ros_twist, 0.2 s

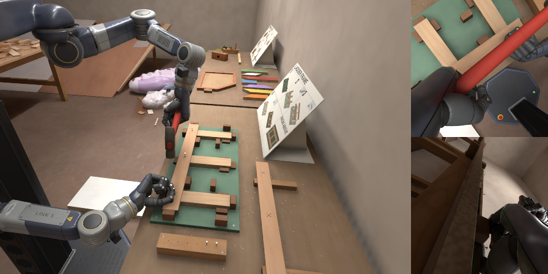R 474 -11 46, 95 29 -13, -28 95 14, 0, tips 17 40 106, 19 51 109, 6 40 64, -9 38 59, -21 38 54. L 398 147 177, -77 -21 -60, -64 18 75, 0, tips 35 -65 102, 21 -42 64, 5 -40 64, -10 -37 60, -22 -34 57. Base. Camera 597 -510 573, -7 83 -55, 99 10 3

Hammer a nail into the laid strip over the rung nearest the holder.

right_twist: {linear: {x: 0.000, y: 0.000, z: 0.000}, angular: {x: 0.00, y: 0.00, z: 0.00}}
right_gripper: {position: 0.000}
right_thumb: {thumb_x: 0.000, thumb_y: 0.000, thumb_z: 0.000}
right_index: {index_x: 0.000, index_y: 0.000, index_z: 0.000}
right_middle: {middle_x: 0.000, middle_y: 0.000, middle_z: 0.000}
right_ring: {ring_x: 0.000, ring_y: 0.000, ring_z: 0.000}
right_little: {little_x: 0.000, little_y: 0.000, little_z: 0.000}
left_twist: {linear: {x: 0.002, y: 0.001, z: -0.007}, angular: {x: -0.03, y: 0.00, z: 0.00}}
left_gripper: {position: 0.000}
left_thumb: {thumb_x: 0.000, thumb_y: 0.000, thumb_z: 0.000}
left_index: {index_x: 0.000, index_y: 0.000, index_z: 0.000}
left_middle: {middle_x: 0.000, middle_y: 0.000, middle_z: 0.000}
left_ring: {ring_x: 0.000, ring_y: 0.000, ring_z: 0.000}
left_little: {little_x: 0.000, little_y: 0.000, little_z: 0.000}
cmd_vel: {linear: {x: 0.000, y: 0.000}, angular: {z: 0.00}}
